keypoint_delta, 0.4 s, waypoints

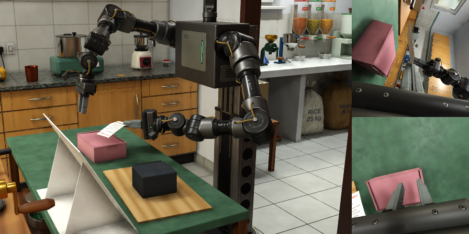R -391 440 1755, -15 98 -9, -50 0 87, 30. L -191 467 1636, -97 6 25, -7 -100 -3, 0. Base. Camera 618, 0 26 97, 100 0 0

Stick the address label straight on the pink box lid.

R504510483508501505508501505 L444504543525508560525499560 B500500500
